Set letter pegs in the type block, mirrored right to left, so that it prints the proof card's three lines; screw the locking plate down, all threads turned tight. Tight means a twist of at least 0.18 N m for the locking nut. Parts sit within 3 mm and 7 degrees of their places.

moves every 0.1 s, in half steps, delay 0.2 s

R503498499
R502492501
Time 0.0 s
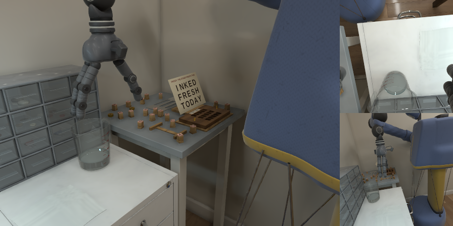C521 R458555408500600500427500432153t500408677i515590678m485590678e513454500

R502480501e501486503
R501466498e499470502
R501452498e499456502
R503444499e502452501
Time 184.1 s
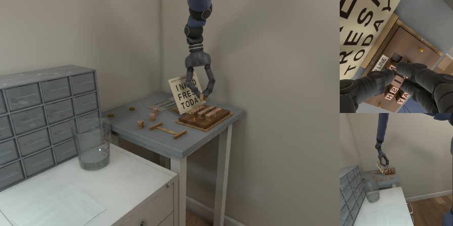C521 R533582512514598485598484487005t500485676i515508676m485516679e511421431

R503506501t500505498
hold
Rm500491497
R502500499
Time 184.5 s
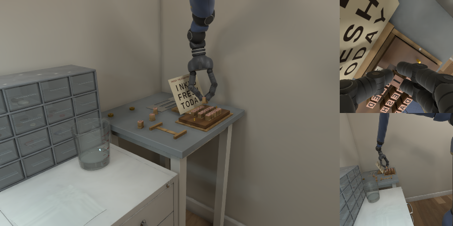C521 R535586514514598484598484487006t500484676i515509676m485516678e514427435

R502510496505500504500t500506498
R502520492508502509500i500499500
R502522492507502507500
R500520493
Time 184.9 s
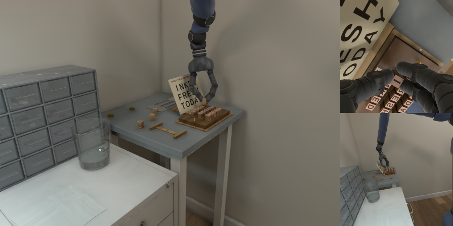C521 R535588514512598486598486487006t500484676i515509676m485516679e514428436

R499514496
R499510498
Rt500504498i500501500m500492497
R503500501i500502500
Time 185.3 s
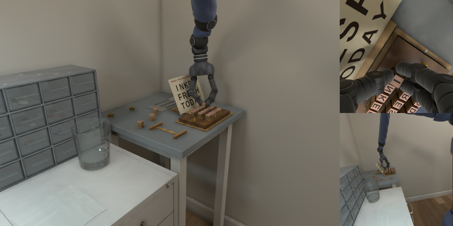C521 R535592513510599488598488486006t500484676i515508676m485516679e514429436

R504498502
R501498502502500499500t500506498i500501500m500490496
R499498498508498497500t500509497i500497499m500488496
R498498494514498493500t500510496i500496498m500487495
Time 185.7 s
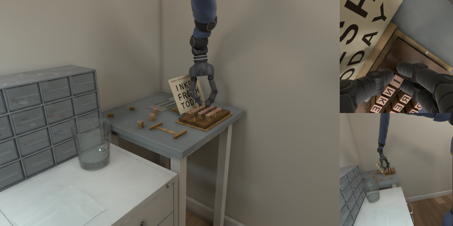C521 R535593514510599488598488486007t500484676i515510676m485516678e515430437

R498498489519498492500i500496499
R496498491519500492500t500508497i500499500m500488496
R498498489519500492500
R499498491517498493500t500507498m500489496
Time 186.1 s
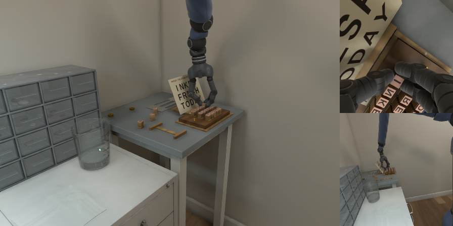C521 R535593513515599498598485485004t500485676i515506675m485516678e509427433

R498498494511498495500t500506498i500502501m500489496
R501498497t500505498m500490496
Rt500504499i500503501m500491497
Rt500503499m500492497
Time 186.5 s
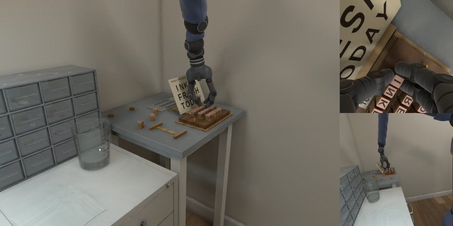C521 R534594512519598508597483484005t500485676i515507676m485516679e504425428

Rt500502499m500494498
Rt500501499i500499500m500498499
Rt500500499i500499500m500501500
Rt500499500i500501500m500502500
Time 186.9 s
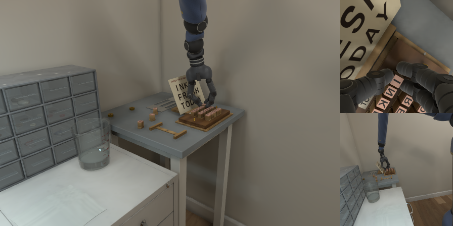C521 R534593512519598508597483484007t500484677i515509676m485516679e504425428

Rt500497500i500503500m500503500
Rt500497500i500504500m500504500
Rt500497500
Rt500499500i500502500m500504500
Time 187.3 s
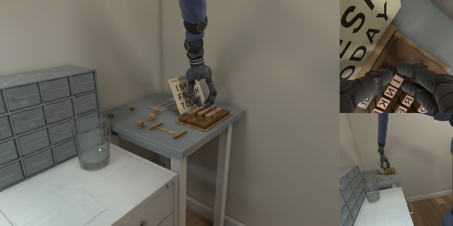C521 R534593512519598508597482484011t500481677i515511676m485518679e504425428

hold
hold
R502498499
R500494500m500502501
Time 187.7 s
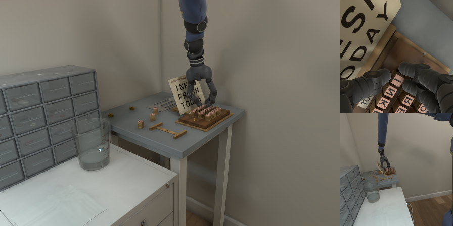C521 R534593512519598508597482484015t500480677i515513676m485521678e504425428

R500488500
R500478500501500502500i500502500m500500501
R502472499i500504501m500498500
R503472498i500505501m500497499
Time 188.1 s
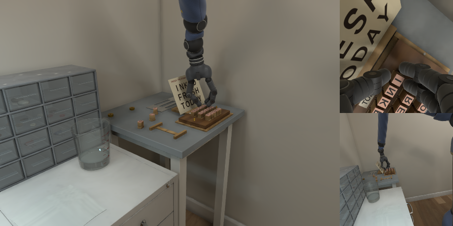C521 R534592512519598508597483484016t500480677i515513676m485523679e504424428

R505480497i500504501
R505488497
Ri500502501
Ri500501501
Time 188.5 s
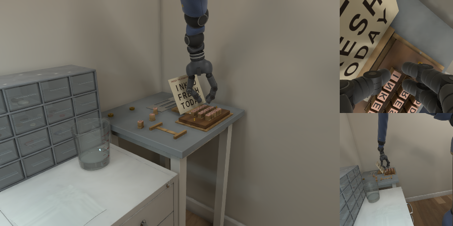C521 R534588512518598509597483484017t500480677i515518677m485520678e504421426

Rm500499500
R502496499t500495500i500504500m500503500
R502484496t500487500i500513500m500512500
R504472495500502500500t500479500i500520500m500520500
R506462491501512504500t500476500i500525500m500525500
R507460486499524510500
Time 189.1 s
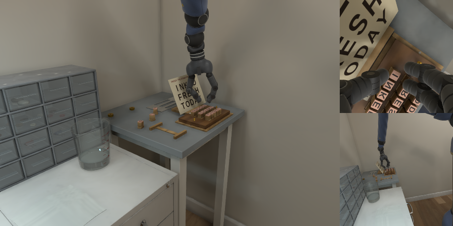C521 R534586512518598508597483484034t500471677i515527678m485527678e503418425

R511464481498532516500
R511468481499538517500
R513472480497540517500
R512472478497540517500t500499500
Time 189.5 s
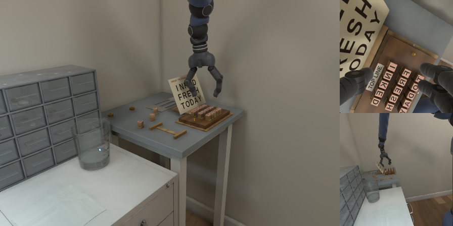C521 R535579509513599506595489470074t500451677i515547678m485547678e509412424

R513474477495536515500
R513474477495528511500
R509476477497516507500
R507478481499506503500
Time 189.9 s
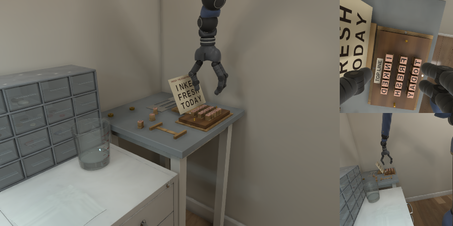C521 R537574505503600502583499444076t500450677i515548678m485548678e521404425

R504488488
hold
hold
R499470503t500496500i500504500m500504500e496500498
